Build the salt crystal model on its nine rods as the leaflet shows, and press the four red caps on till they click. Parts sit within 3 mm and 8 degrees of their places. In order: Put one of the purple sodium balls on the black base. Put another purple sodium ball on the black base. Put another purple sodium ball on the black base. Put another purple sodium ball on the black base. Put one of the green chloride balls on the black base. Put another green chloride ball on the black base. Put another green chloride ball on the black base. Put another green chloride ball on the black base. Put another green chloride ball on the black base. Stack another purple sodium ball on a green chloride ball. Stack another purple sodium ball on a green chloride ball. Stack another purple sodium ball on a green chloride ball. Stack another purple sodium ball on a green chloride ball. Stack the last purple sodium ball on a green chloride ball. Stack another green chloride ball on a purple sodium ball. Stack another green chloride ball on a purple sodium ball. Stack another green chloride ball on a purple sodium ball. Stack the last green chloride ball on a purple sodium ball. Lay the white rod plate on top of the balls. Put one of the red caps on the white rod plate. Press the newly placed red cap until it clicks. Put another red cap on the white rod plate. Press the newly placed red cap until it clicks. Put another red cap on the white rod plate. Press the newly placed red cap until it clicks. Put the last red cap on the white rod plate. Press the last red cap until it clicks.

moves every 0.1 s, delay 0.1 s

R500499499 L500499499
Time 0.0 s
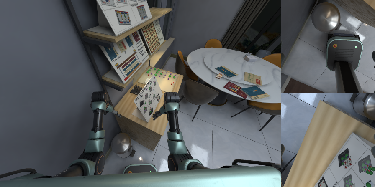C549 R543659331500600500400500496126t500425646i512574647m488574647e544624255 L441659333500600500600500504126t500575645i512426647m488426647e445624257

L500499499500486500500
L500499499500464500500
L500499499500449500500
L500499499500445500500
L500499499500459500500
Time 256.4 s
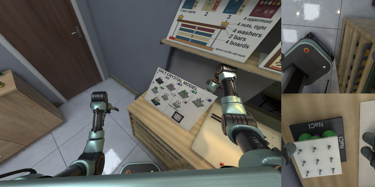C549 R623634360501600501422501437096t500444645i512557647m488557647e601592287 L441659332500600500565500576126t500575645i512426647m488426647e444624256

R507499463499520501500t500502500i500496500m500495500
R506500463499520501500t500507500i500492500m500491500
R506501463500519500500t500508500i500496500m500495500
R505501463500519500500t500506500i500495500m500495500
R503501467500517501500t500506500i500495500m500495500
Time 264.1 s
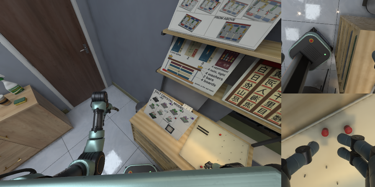C549 R620709250501600500462500593026t500478646i512521646m488521646e619587203 L441659333500600500565500576126t500575645i512426647m488426647e444624258

R498508496
hold
hold
R499499499
R500501499t500502500i500498500m500498500
R500507498t500503499
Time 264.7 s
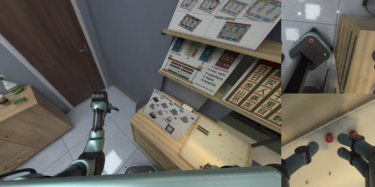C549 R619712249500600500462500593027t500478645i512521646m488521646e615591200 L441659333500600500565500576126t500575645i512426647m488426647e444624257

R500512498t500502500i500497500m500497500
R500515498t500504500i500495500m500495500
R499514499t500503501
R499508499t500504500i500496500
Rm500498499
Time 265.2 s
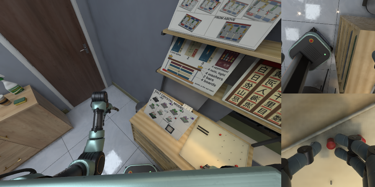C549 R620719248500600500462500593017t500482645i512516646m488516646e610597201 L441659333500600500565500576126t500575645i512426647m488426647e444624257

Ri500499500m500499500
Rt500503499i500498499m500498499
Rt500502500i500497500m500498500
Rt500504501i500496501m500496501
Rt500503501i500496501m500497501
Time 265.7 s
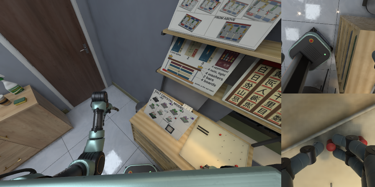C549 R620720248500600500462500593011t500486645i512513646m488514646e610598201 L441659333500600500565500576126t500575645i512426647m488426647e444624257

Rt500504500i500495500m500496500
Rt500501500i500494500m500494500
Rt500502499i500498499m500499499
Rt500505498i500497498m500497499
Rt500506497
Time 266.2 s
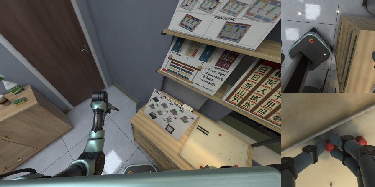C549 R620720248500600500462500593005t500487646i512509648m488510647e610598201 L441659333500600500565500576126t500575645i512426647m488426647e444624257

R499496499t500506498i500496499m500497499
R499492500
R500483501i500496498m500496498
R500476503
R499477515
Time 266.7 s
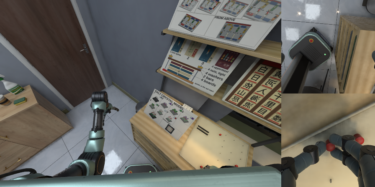C549 R620716249501600500462500593004t500489645i512509647m488510647e613594201 L441659333500600500565500576126t500575645i512426647m488426647e444624257

R499480529
R499484542
R500488551500501500500
R501490554
R502490555500501500500
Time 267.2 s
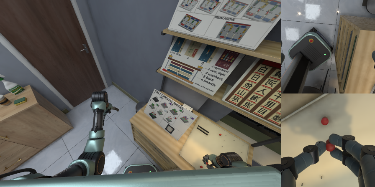C549 R620707266501600500463500593004t500489646i512509646m488510646e618593209 L441659333500600500565500576126t500575645i512426647m488426647e444624257

R504491552500501500500
R506491553501502500500
R510491552
R512491552
R512492546500501499500
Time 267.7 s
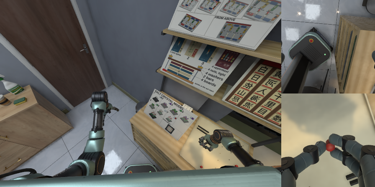C549 R624702296500600500465500594004t500489646i512509646m488510646e613605226 L441659333500600500565500576126t500575645i512426647m488426647e444624257

R510493538
R508495526
R506495518
R502497507
hold
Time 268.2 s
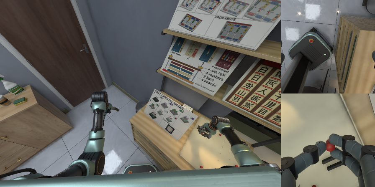C549 R629699314500600500466500594004t500489646i512509646m488510646e608610244 L441659333500600500565500576126t500575645i512426647m488426647e444624256

hold
hold
hold
L499501499
R499498499e502502500 L499503499e500504501
